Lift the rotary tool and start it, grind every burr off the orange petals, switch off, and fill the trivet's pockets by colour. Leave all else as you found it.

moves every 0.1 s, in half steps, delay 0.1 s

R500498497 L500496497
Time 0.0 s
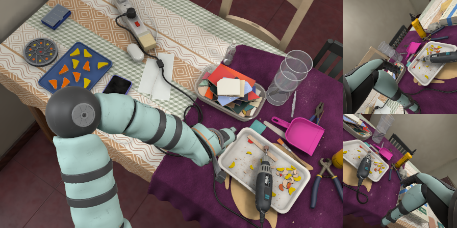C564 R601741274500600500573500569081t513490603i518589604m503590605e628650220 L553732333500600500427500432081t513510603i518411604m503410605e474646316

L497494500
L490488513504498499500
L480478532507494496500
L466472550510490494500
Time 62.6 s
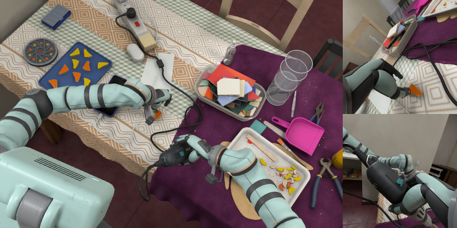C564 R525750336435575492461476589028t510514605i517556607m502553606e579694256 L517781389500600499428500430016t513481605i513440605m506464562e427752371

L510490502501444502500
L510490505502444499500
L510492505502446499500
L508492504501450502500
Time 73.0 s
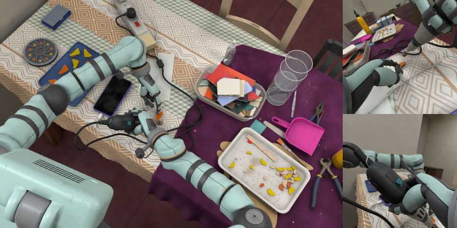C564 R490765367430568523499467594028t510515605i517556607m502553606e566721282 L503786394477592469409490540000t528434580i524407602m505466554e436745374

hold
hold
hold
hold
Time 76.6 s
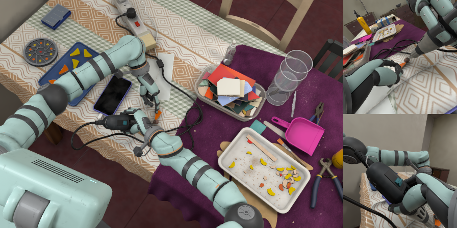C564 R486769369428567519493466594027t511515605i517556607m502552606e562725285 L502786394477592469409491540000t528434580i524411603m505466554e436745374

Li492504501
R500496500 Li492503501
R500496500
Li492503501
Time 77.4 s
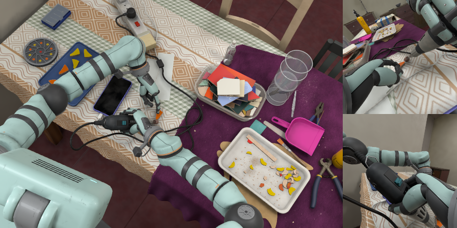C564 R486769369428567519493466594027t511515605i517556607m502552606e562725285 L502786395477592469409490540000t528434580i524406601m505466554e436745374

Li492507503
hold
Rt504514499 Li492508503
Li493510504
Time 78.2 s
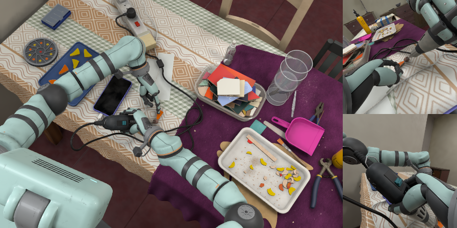C564 R486769369428567519493466594027t511514605i517556607m502552606e562725285 L502786395477592469409490540000t528434580i524404601m505466554e436745374

R503496500
Li493513504
Li494514504
hold
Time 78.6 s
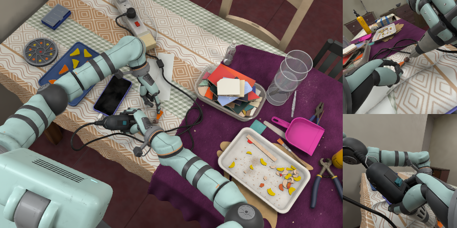C564 R486769369428567519493466594027t511514605i517556607m502552606e562725285 L502786394477592469409490540000t528434580i524405601m505466554e436745374

Li494515504
R503496500 Li494516504
hold
Li494516504
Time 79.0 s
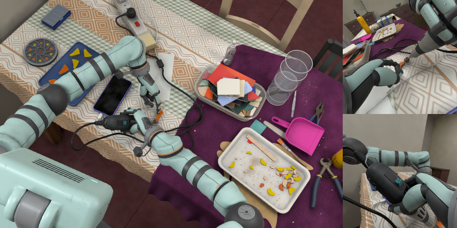C564 R486769369428567519493466594027t511514605i517556607m502552606e563725285 L502786394477592469409490540000t528434580i524405601m505466554e436745374

Li494517505
hold
R503496500
Li494517504
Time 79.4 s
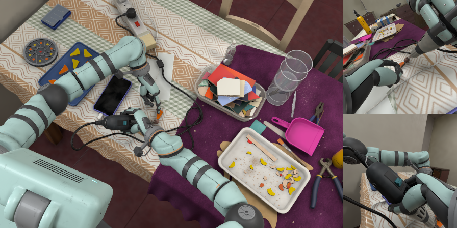C564 R487769369428567519493466594027t511514605i517557607m502552606e563724285 L502786394477592469409490540000t528434580i524406601m505466554e436745374

R501496502
R501496502
hold
R503496500
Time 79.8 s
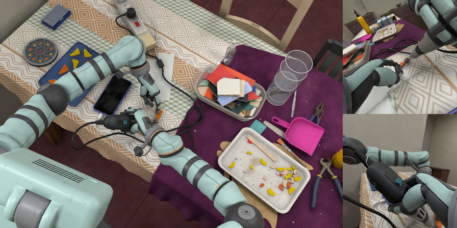C564 R487769369428567519493466594027t511514605i517557607m502552606e562724285 L502786394477592469409491540000t528434580i524408602m505466554e436745374

hold
R501496502
R501496502
hold
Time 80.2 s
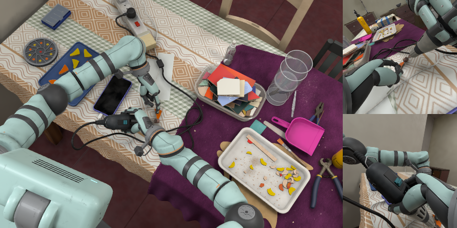C564 R487769369428567519493466594027t511514605i517557607m502552606e562724285 L502786394477592469409491540000t528434580i524409602m505466554e436745374

R503496500 Li494513503
hold
R501496502
R503496500
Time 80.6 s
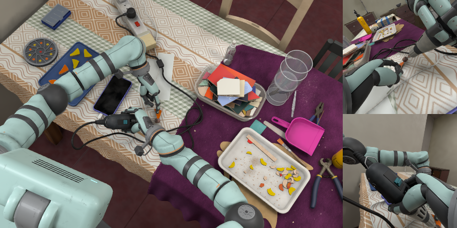C564 R487768369428567519493466594027t512514605i517557607m502552606e562724285 L502786394477592469409491540000t528434580i524409602m505466554e436745374

R503496497500498500500 Li493512503
R503496497500496500500
R503496497500494500500
R503496497500494500500 Li493511503
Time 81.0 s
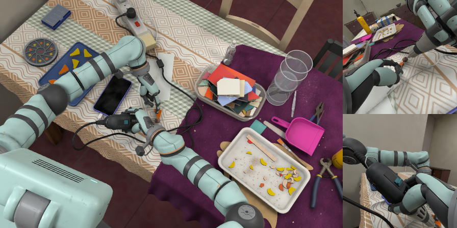C564 R487768369428567518492466594027t512514605i517557607m502552606e563724285 L502786394477592469409491540000t528434580i525410602m505466554e436745374

R505496496500496500500
R505496496500496500500
R503496497500496500500 Li493511503
R503496497499496498500
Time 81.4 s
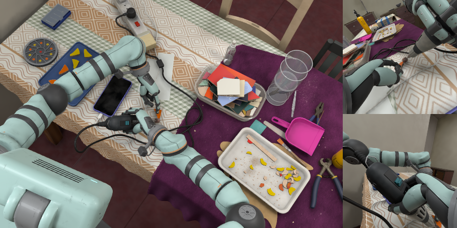C564 R488768368427567515488466593027t511514605i517557607m502552606e563724285 L502786394477592469409491540000t528434580i525409602m505466554e436745374

R503496497499496498500
R503498497500496500500 Li492510503
R503498497
R503496497
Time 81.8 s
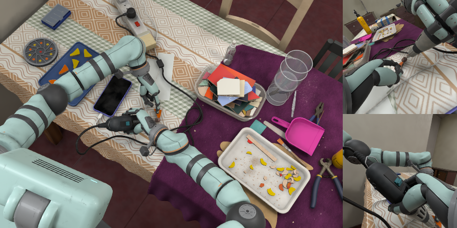C564 R488769368427567513485466593027t512514605i517557607m502552606e563723285 L502786395477592469409490540000t528434580i524408602m505466554e436745374

R503496497500498500500
hold
hold
R503496500500498500500
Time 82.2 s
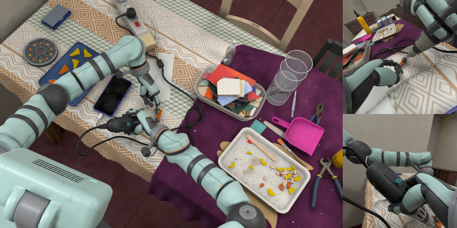C564 R489769367427567512484466593027t511514605i517557607m502552606e563723285 L502786395477592469409491540000t528434580i524408602m505466554e436745374

hold
R504496499499498498500
hold
hold
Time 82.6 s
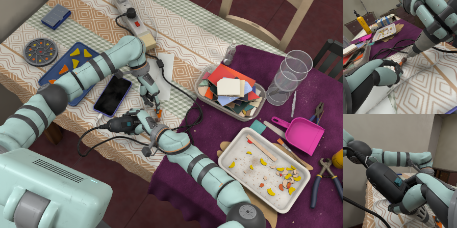C564 R489768367427567511483466593027t512514605i517557607m502552606e563722285 L502786395477592469409491540000t528434580i524408602m505466554e436745374

R502496499500498500500
hold
R503496500500498500500
hold
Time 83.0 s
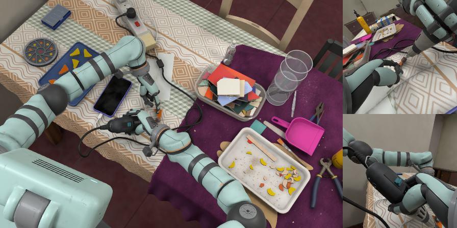C564 R489769367427567510482466592027t512514605i517557607m502552606e563722285 L502786395477592469409491540000t528434580i524407602m505466554e436745374

R504496499500498500500
hold
R502496499
hold
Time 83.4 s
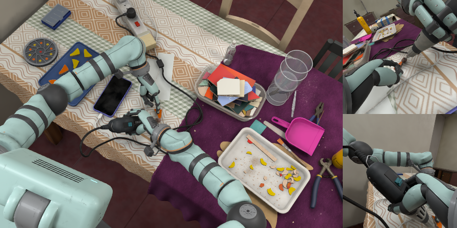C564 R490768367427567510481466592027t512514605i517557607m502552606e563722285 L502786394477592469409491540000t528434580i524407602m505466554e436745374

hold
hold
hold
R502496499500498500500
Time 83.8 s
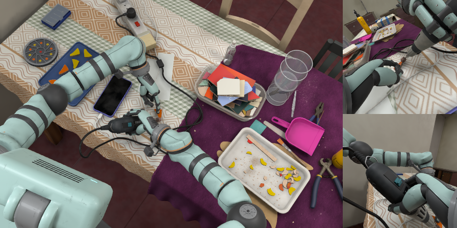C564 R490768367427567510481466592027t512514605i517557607m502552606e563722285 L502786394477592469409491540000t528434580i524407602m505466554e436745374

Li494512503
R503496500500498500500
R504496499 Li494513503
R503496497500498500500
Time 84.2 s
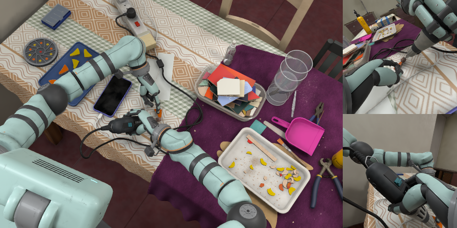C564 R490768367426567509480466592027t512514605i517557607m502552606e563722285 L502786395477592469409491540000t528434580i524407602m505466554e436745374

hold
R503496500499498498500
hold
R503498500500498500500
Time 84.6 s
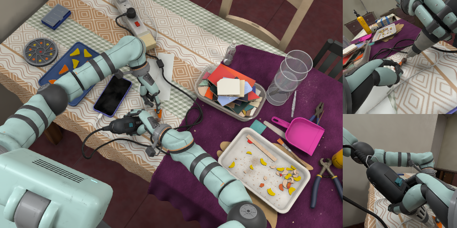C564 R490768367426567508479466592027t512514605i517557607m502552606e563721285 L502786394477592469409490540000t528434580i524407602m505466554e436745374

R503498497
R503496497500498500500
Li494514504
R503496500500496500500
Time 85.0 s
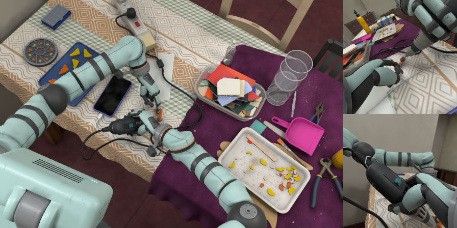C564 R490768366426567507477466591027t512514605i517557607m502552606e563721285 L502786394477592469409490540000t528434580i524407602m505466554e436745374

hold
hold
R502496499500498500500
R503496497
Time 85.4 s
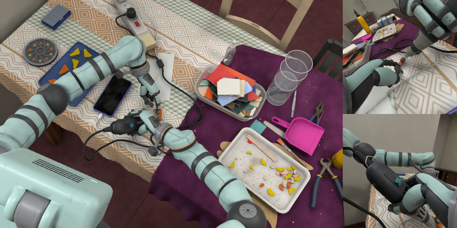C564 R491768366426567506476466591027t512514605i517557607m502552606e563721285 L502786394477592469409490540000t528434580i524407602m505466554e436745374

R504496499499498498500
hold
R502498499500498500500
hold
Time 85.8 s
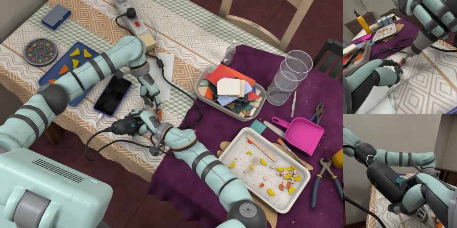C564 R491768366426567504474466591027t512514605i517557607m502552606e563721285 L502786394477592469409490540000t528434580i524407602m505466554e436745374

R504496499
R504496499498498501500 Li493515504
R503496500
hold
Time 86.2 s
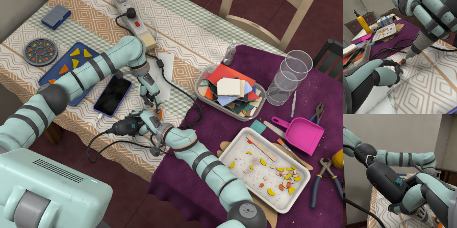C564 R491768366426567503473466590027t511514605i518557607m502552606e563721285 L502786394477592469409490539000t528434580i524407602m505466554e436745374

hold
hold
hold
hold
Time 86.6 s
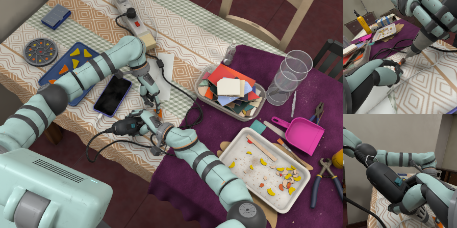C564 R491768366426567503473466590027t512514605i518557607m502552606e563721285 L502786394477592469409490540000t528434580i524408602m505466554e436745374

R499492498
R497486497
R498478494
R499472490
